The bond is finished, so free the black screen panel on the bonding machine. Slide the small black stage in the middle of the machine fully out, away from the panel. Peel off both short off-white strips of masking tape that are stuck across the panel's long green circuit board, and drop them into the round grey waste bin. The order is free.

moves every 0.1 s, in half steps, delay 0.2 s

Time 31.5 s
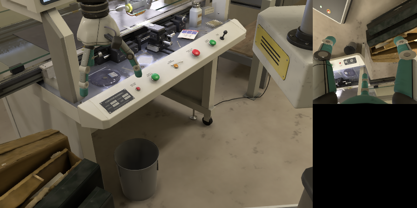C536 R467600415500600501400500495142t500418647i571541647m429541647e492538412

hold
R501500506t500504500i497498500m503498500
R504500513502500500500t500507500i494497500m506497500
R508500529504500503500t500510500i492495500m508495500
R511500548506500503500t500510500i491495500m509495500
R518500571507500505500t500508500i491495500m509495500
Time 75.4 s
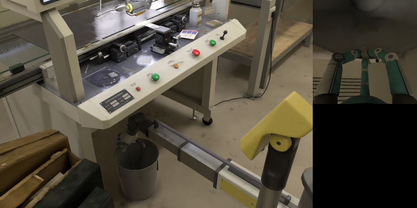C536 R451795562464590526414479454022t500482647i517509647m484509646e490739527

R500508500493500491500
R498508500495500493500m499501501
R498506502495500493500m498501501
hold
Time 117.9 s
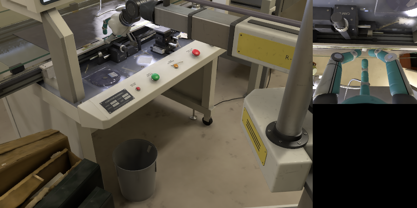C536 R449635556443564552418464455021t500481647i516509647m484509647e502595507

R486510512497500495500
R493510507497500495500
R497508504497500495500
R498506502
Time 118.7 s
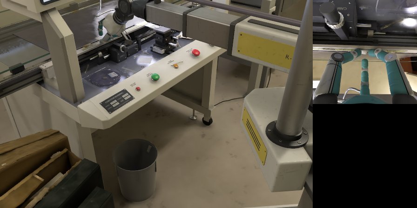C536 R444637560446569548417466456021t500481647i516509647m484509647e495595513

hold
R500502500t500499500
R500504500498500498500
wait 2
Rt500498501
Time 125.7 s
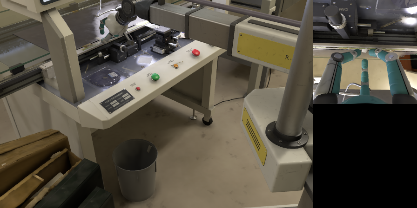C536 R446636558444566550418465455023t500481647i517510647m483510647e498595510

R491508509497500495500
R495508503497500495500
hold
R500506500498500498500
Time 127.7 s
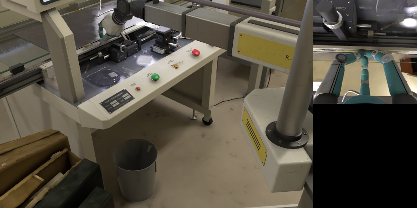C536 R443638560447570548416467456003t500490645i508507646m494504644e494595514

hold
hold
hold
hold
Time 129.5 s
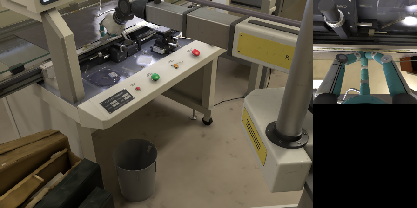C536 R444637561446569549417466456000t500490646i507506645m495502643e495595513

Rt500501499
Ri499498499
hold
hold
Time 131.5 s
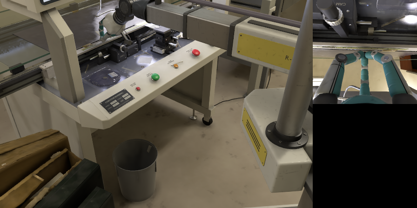C536 R444636560445567550418465455002t500489645i507505645m493503644e496595512

R521494483502500502500
R534492471
R546492458503500505500
R560494448
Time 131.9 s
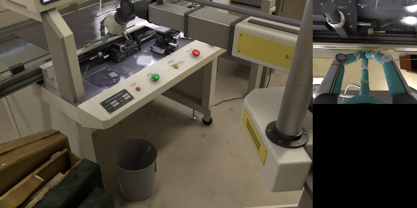C536 R446636558444566550418465455002t500489645i507505645m493503644e498595510

R573496440
R582498433502498502500
R587500427
R589504428500498498500
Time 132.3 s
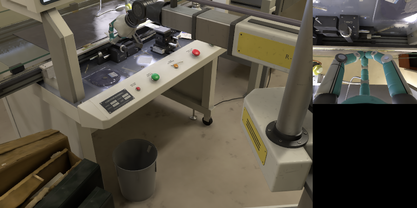C536 R457634549443565551419464455002t500489645i507505645m493503644e510595500

R591506430499498496500
R592512436495496493500
R593520442491496491500
R596530453486496486500
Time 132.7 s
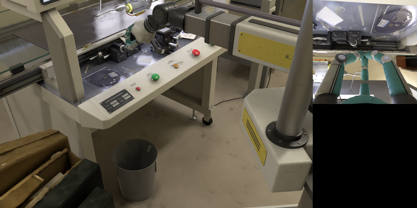C536 R475635535443565550419465453002t500489645i507505645m493503644e528595486

R597536459482496481500
R596540463481496477500
R598540465481496475500
R598538467479496475500
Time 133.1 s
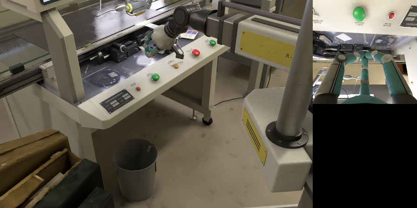C536 R494640524447573543417468454002t500489645i508505645m493503644e543595479

R597536469479496475500
R595532469481496475500
R591528470481496475500
R578522475485496478500
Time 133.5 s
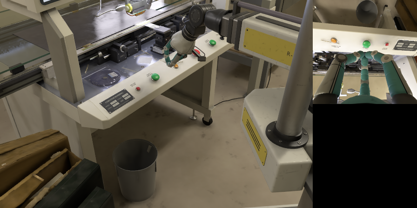C536 R514648517460586531414476455002t500489645i508505645m493503644e554595478

R561516480486496482500
R542510486492498487500
R527506492495500493500
R513502496499500496500
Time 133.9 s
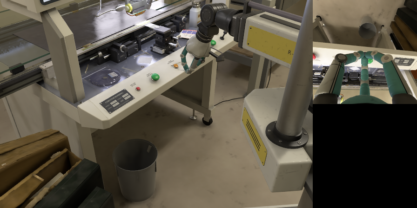C536 R531653512472594520412484455002t500489645i508505645m493503644e562595478

hold
hold
hold
hold
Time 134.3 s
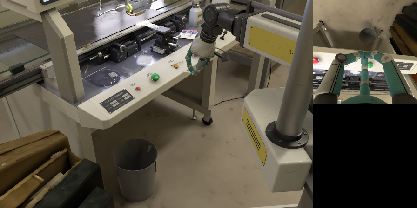C536 R535654511475595518412486455002t500489645i508505645m493503644e563595478

R500506500
R500514500e500514502
R500524500e500524502
R500534500e500534502
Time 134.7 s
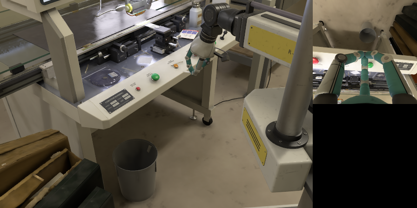C536 R534654511476595518412486455002t500489645i508505645m493503644e563595478

R500544500e499542504
R500554500e497548504
R500560500e495548507
R500562500e495548507
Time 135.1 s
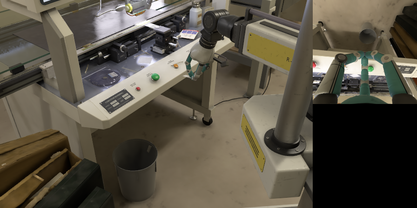C536 R534660511476595518412486455002t500489645i508505645m493503644e563602478

R500560502500500502500e497548506
R500560500e497548504
R500560500e500548502
R500558500e498548500
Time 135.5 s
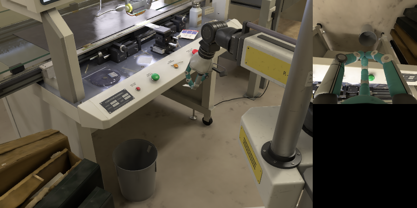C536 R534671511477596517412487455002t500489645i508505645m493503644e562612479

R500558500e500548500
R500558500e500548500
R500558500e498548500
R500560500e498548502
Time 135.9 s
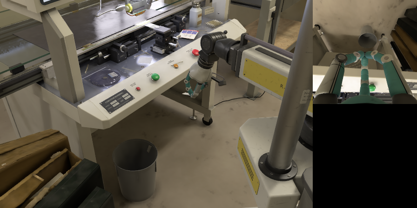C536 R534681511476596517412486455002t500489645i508505645m493503644e562622479

R500560500e498548502
R500558500e498548500
R500560500e498548500
R500560500e498548500
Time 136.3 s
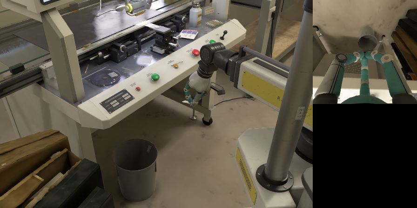C536 R534691511477596517412486455002t500489645i508505645m493503644e562632479

R500558500e500548500
R500558500e500548500
R500560500e500548500
R500560500e498548502
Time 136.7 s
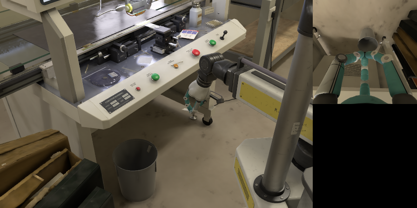C536 R534701511477596517412486455002t500489645i508505645m493503644e562642479

R500556500e500548500
R500546500e505548497
R500534500e505536497
R500520500e502520498
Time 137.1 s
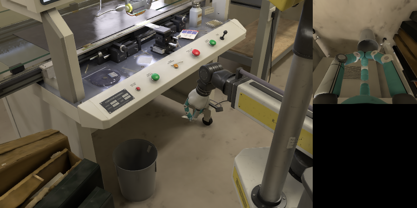C536 R534711511476596517412486455002t500489645i508505645m493503644e562652479

hold
hold
hold
hold
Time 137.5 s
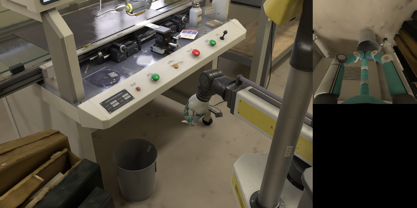C536 R534715511475595518412486455002t500489645i508505645m493503644e563657479

hold
R500506500e500506500
R500516500e500516500
R500528500e500528500
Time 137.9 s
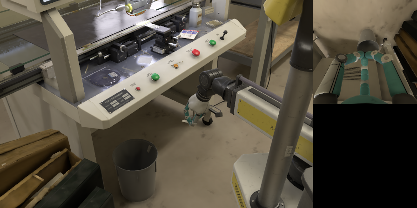C536 R534715511475595518412486455002t500489645i508505645m493503644e563657479

R500536500e500538500
R500546500e498542500
R500554500e498546502
R500564500e495548505
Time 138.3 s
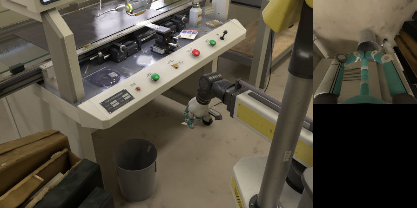C536 R534720511475595518412486455002t500489645i508505645m493503644e563661479

R500562500e495548503
R500560500e498548502
R502560500e500548500
R502560500e500548500
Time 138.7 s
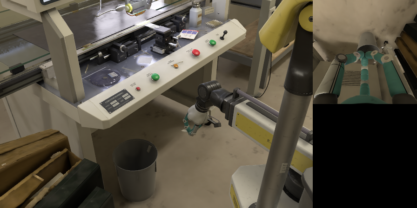C536 R534730511477596517412486455002t500489645i508505645m493503644e562671479

R500558500e500548500
R500558500e500548500
R500558500e498548500
R500558500e500548500
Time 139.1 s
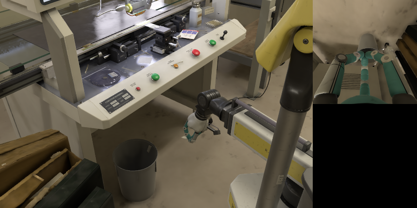C536 R534740511477596517412486455002t500489645i508505645m493503644e562681479

R500560500e498548502
R500560500e498548502
R500558500e498548500
R500560500e498548500
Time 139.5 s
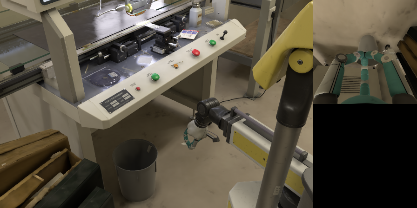C536 R534750511476596517412486455002t500489645i508505645m493503644e562691479

R500560500e498548500
R500558500e500548500
R500558500e500548500
R500558500e500548500
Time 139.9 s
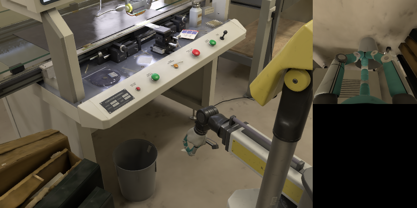C536 R534760511477596517412486455002t500489645i508505645m493503644e562701479

R500558500e500548500
R500554500e500548498
R500546500e505548497
R500532500e505534497
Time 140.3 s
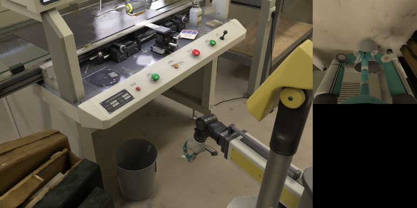C536 R534770511476596517412486455002t500489645i508505645m493503644e562711479

R500518500e502518498
hold
hold
hold
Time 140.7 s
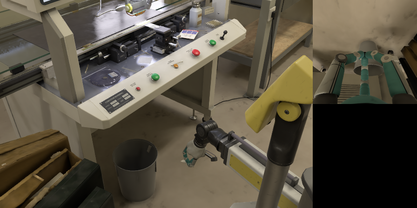C536 R534777511475595518412486455002t500489645i508505645m493503644e563718479

R493498503
R484498510502500500500
R467498518502500502500
R452498526503500505500
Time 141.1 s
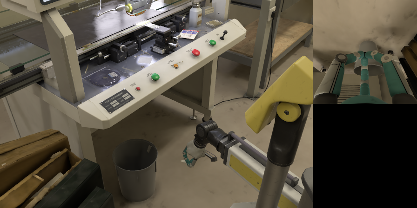C536 R534777511475595518412486455002t500489645i508505645m493503644e563718479

R432496535503500507500
R419496543505500507500
R408494548505500507500
R404492551505500507500
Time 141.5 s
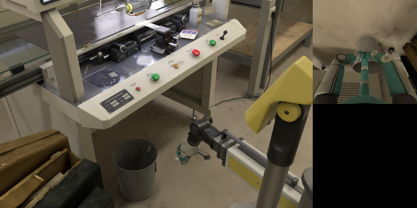C536 R525777516473594520412484455002t500489645i508505645m493503644e556719483

R402492551505500507500
R402492551505500509500
R402492551507500509500
R402492551507500509500
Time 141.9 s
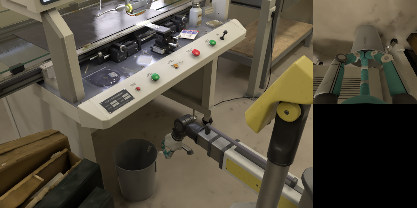C536 R506775525469592523413482454002t500489645i508505645m493503644e540718492

R404492549505500507500
R411492546505500507500
R424492540505500507500
R439492532
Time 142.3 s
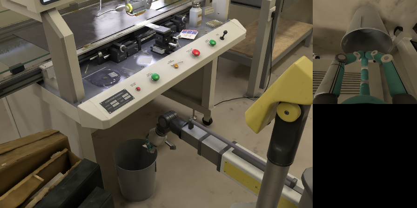C536 R486774536464590526414479453002t500489645i508505645m493503644e524719500

R460496523501500504500
R476498513
R489498505502500502500
hold
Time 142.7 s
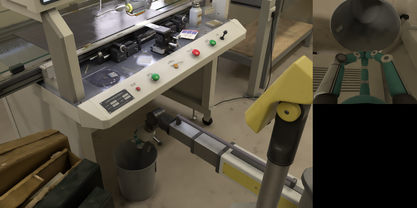C536 R473772542462588528415478453002t500489645i508505645m493503644e514718506

hold
hold
Rt500500499i500499500m500501500
Rt500495501i505502501m495504502
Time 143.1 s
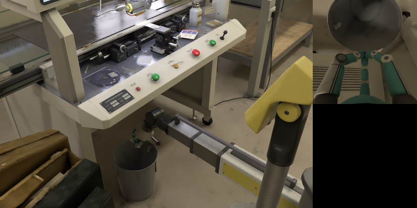C536 R471772543461587529415477453002t500489645i508505645m493503644e513719507

Rt500490501i510505501m489507502
Rt500488502i511507502m488507502
Rt500490501i509505501
Rt500494500
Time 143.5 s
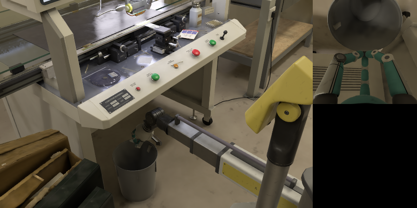C536 R471772543461587529415477453012t500485646i511506646m489507646e513719507

Ri502501500m498501500
hold
hold
hold
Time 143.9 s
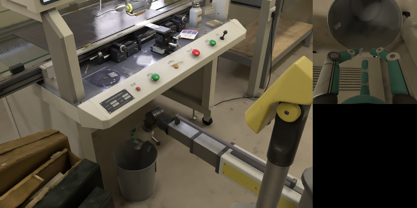C536 R472772543461587529415477453031t500475647i520511647m481511647e513719507

Rt500501500
R500500500
R500508500t500502500e498508502
R500524500e498524502
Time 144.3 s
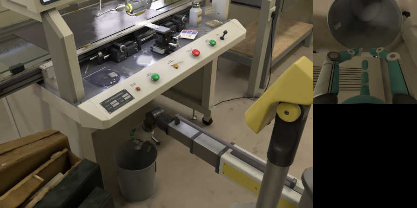C536 R471772543461587529415477453032t500475646i520511647m480512647e513719507

R500544500e498540502
R500556500t500501501e495548503
R500564500e491550507
R500560500e495548503
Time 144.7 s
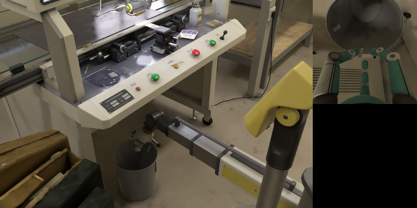C536 R472776543461587529415477453030t500476646i520511647m480512647e513723507

R500558500e498548502
R500554500t500500499e500548500
R500544500e505548497
R500528500e505530497
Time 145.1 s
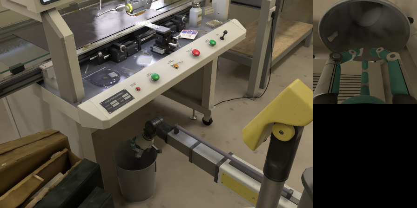C536 R472787543462588528414478453030t500477647i520511647m480512647e512733507

hold
hold
hold
hold
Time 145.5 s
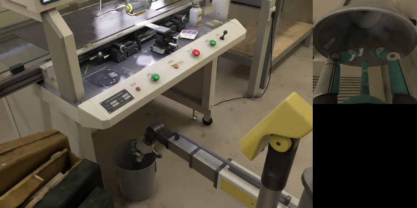C536 R471793543461587529415477453030t500477646i520511647m480512647e513740507

hold
R496502501498500498500i499499500m501499500
R491504507497500495500t500502500i497498499m504498499
R482510514493500491500t500507498i491495496m509495496
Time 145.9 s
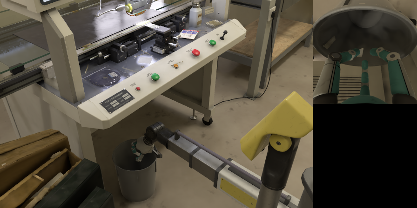C536 R471793543461587529415477453030t500477646i520511647m480512647e513739507

R473514518490498486500t500511496i486492493m514492493
R465516521488498482500t500499501i502501501m498501501
R462516525486500482500
R462514525488500482500t500492503
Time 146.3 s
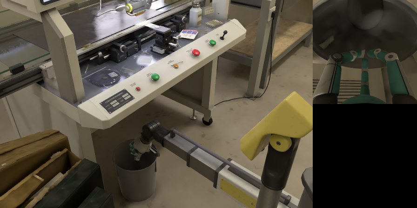C536 R468795545465590525414480453013t500484644i512507643m489507643e507739511

R466512525488500484500
R471510522492500489500t500497501
R475506521493500491500
R475504517493500491500t500499500
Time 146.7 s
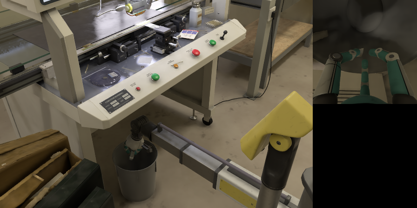C536 R461798549477596517412487454026t500478647i518510646m483510646e493739521

R475504517493500491500t500501499
R478504515495500493500
R482504514497500495500t500502499
R486502510497500495500t500502500
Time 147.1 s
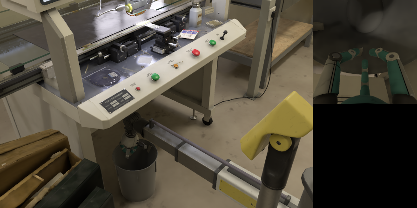C536 R456799553483598512411490455027t500476647i518510646m482510646e484739527

R491502507
hold
R500500500
hold
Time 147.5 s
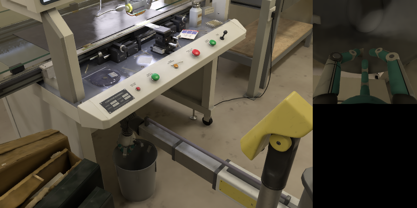C536 R453800555486599510411492455026t500479647i518510646m482510646e479739531

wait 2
R498498502
R497498504
R497500506
R497500506
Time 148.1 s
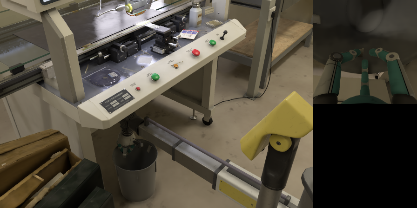C536 R453800555486599510411492455026t500479647i518510646m482510646e479739531

R495500505
R495500505
R495500503
R497500504
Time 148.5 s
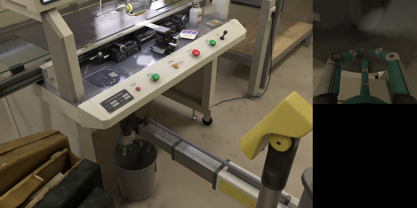C536 R453800556486599510411492455026t500479647i518510646m482510646e479739532

hold
hold
Rm498501501
hold
